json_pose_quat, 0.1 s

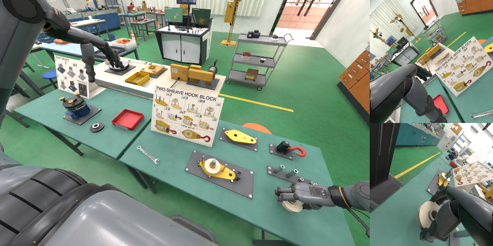R 397 -330 843, 0 0 -100, 2 100 0, 71, tips 16 4 124, 28 90 125, 6 93 124, -13 41 58. L 405 451 1247, 0 0 -100, -100 0 0, 96, tips 17 13 122, 29 -106 123, 6 -107 125, -18 -107 121. Base. Camera 123 31 1436, 62 27 -73, 40 -92 0
{"right": {"position": [0.397, -0.330, 0.843], "rotation": [0.000, 0.008, 1.000, 0.001], "gripper": 0.071, "thumb": [0.016, 0.004, 0.124], "index": [0.028, 0.090, 0.125], "middle": [0.006, 0.093, 0.124], "ring": [-0.013, 0.041, 0.058]}, "left": {"position": [0.405, 0.451, 1.247], "rotation": [0.000, 0.707, -0.707, 0.000], "gripper": 0.096, "thumb": [0.017, 0.013, 0.122], "index": [0.029, -0.106, 0.123], "middle": [0.006, -0.107, 0.125], "ring": [-0.018, -0.107, 0.121]}, "base": [0.000, 0.000, 0.000]}

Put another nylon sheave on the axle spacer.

{"right": {"position": [0.405, -0.307, 0.887], "rotation": [0.000, 0.043, 0.999, 0.001], "gripper": 0.056, "thumb": [0.020, 0.048, 0.116], "index": [0.026, 0.066, 0.123], "middle": [0.006, 0.071, 0.122], "ring": [-0.013, 0.042, 0.056]}, "left": {"position": [0.405, 0.451, 1.246]}}
